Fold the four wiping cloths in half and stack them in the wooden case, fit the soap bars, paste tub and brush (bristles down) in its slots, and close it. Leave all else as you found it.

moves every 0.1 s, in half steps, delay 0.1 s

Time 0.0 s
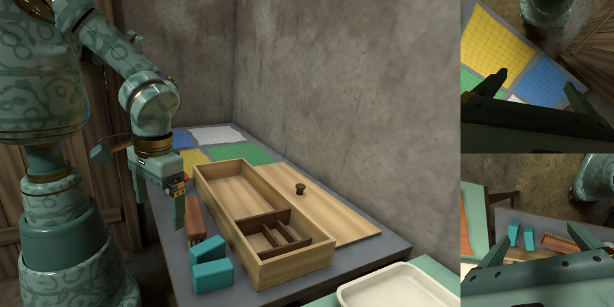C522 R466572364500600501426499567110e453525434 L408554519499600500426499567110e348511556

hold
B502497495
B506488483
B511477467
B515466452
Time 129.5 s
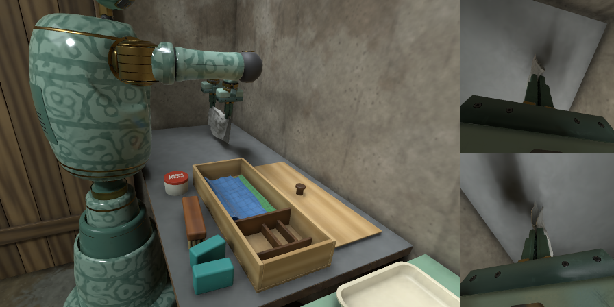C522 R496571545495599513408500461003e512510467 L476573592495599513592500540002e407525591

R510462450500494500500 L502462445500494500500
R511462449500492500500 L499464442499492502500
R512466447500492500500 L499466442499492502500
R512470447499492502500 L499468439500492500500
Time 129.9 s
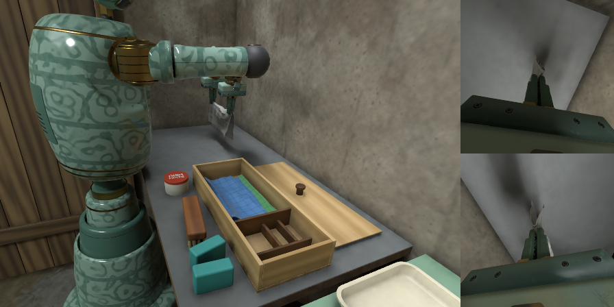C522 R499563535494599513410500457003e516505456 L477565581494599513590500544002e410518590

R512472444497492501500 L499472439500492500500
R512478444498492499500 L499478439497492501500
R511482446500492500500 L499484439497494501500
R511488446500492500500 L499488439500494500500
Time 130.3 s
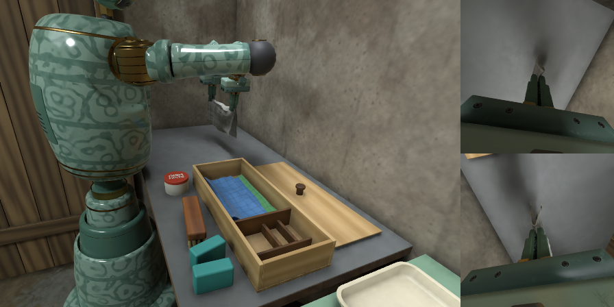C522 R501558524494599512412500452003e518502445 L477559568493599513587500549002e414512588

R508490447499494502500 L500490440500494500500
R506492446499494502500 L499490442499494502500
R506492446498494499500 L499492442499494502500
R508492447498494499500 L498494441500494500500
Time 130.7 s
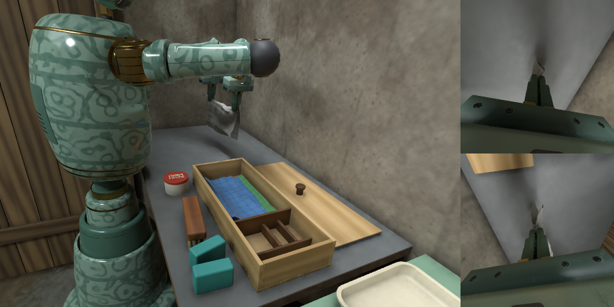C522 R504556512492599512415500448003e518502433 L477557555493599512585500552002e418508584

R508494447500494500500 L498494441500494500500
R507494448500494500500 L499494442500494500500
R505494447500496500500 L498494443498494499500
R504494449500496500500 L497494445498494499500
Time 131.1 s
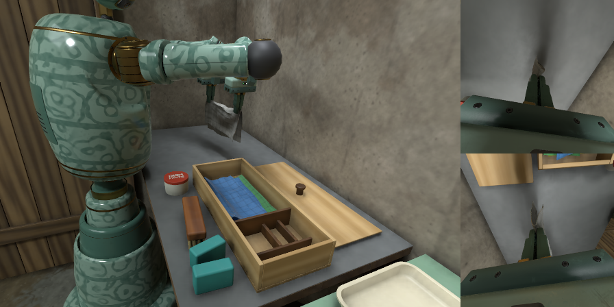C522 R505554501492599512417500444003e517502422 L477556543492599512583500556002e423504579

R503496451499494502500 L499494446500496500500
R505496452 L499496446500496500500
R507496453498496499500 L498498448499496502500e519498472
R505496456498496499500 L498498452500496500500e519502472
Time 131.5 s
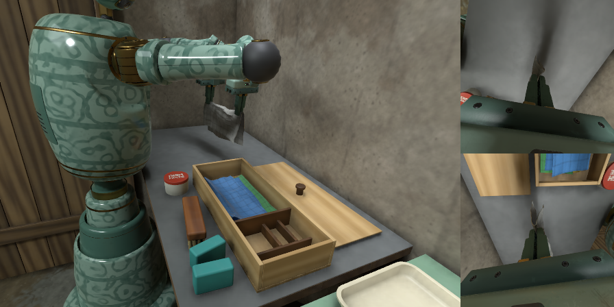C522 R507554491491599512419500441003e515503412 L477555532492599512581500559002e427501573

R504496458500496500500 L497498454500496500500e515494474
R503498460500496500500 L497498457500496500500e516494472
R502498462500496500500 L499498458500496500500e512494475
R502500464500496500500 L498498460498496499500
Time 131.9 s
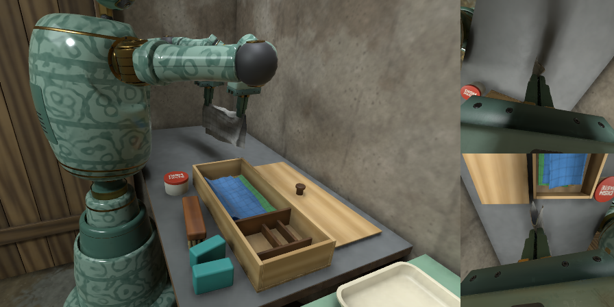C522 R508553482492599511421500439003e511504403 L477554522491599512579500561002e431501567

R500498468 L498498464
R501500470498498499500 L498498468500498500500
R501498475497498501500 L497498473500498500500
R500500484499498502500 L498500483
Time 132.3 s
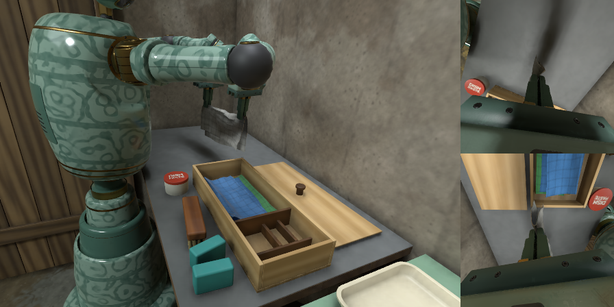C522 R508553475492599511422500438003e508504396 L476554514491599511578500563002e433499562

hold
hold
hold
hold
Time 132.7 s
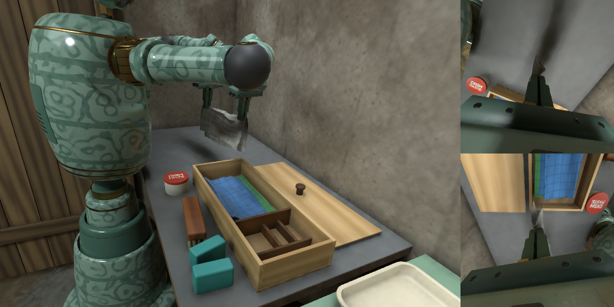C522 R509553473491599511422500437003e507504395 L476554512492599511577500563002e434499561

hold
hold
hold
hold
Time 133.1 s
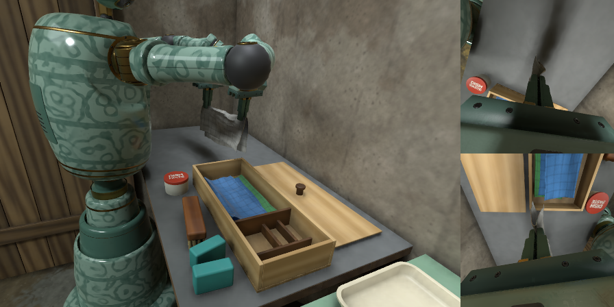C522 R509553473491599511422500437003e507504395 L476554512492599511577500563002e434499561

B499499499
B496495495
B493489489
B489483482
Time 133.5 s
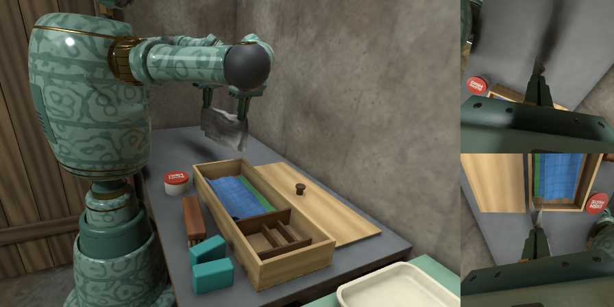C522 R509553472491599510422499437003e507504393 L477554511492599511578500563002e434499560

B485478477
B482474473
B479471469
R498498499 B477468465
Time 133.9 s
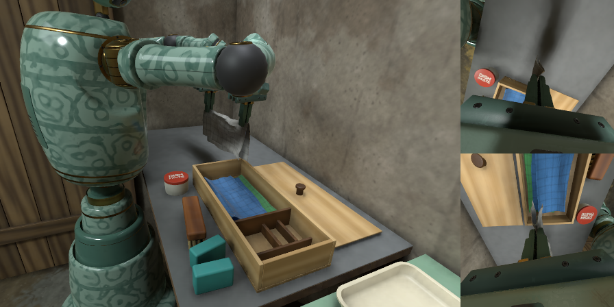C522 R509553454492599511418499442003e502504376 L480554495492599511581500558002e441499546

B475466463
B474464462
B473463461
B474463461
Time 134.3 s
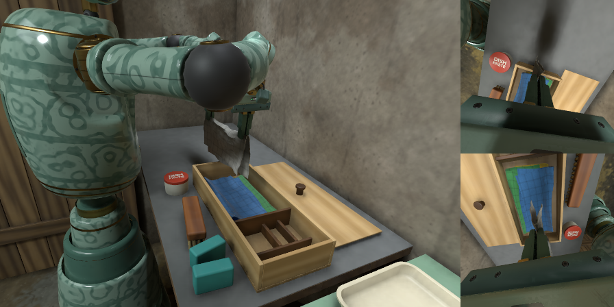C522 R508553424493599512413499451003e492504347 L483554468493599512587500549002e449499523

B475465462
B477467464
B479470468
B481473472
